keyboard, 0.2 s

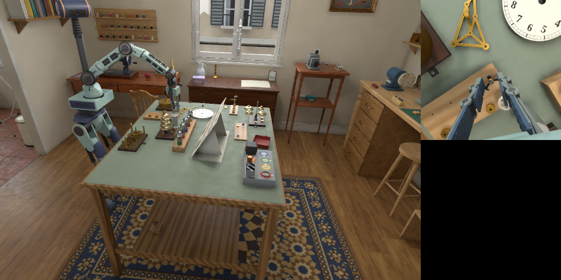R -262 800 1908, 7 99 14, 90 -1 -43, 30. Base. Camera 890, 1 50 87, 100 -2 0

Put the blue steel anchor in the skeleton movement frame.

> f5 w1
